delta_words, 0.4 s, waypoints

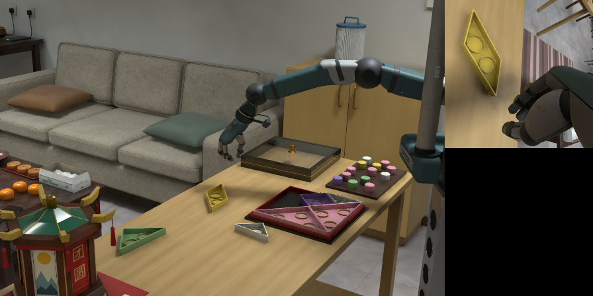R 49 717 1965, 15 93 33, -93 24 -27, 13, tips 15 32 124, 21 60 125, 5 60 125. Base. Camera 834, 0 33 94, 100 -1 0

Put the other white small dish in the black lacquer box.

R near 1 tipaway 0 close 1t500499500i500500501m500501500 B500500639
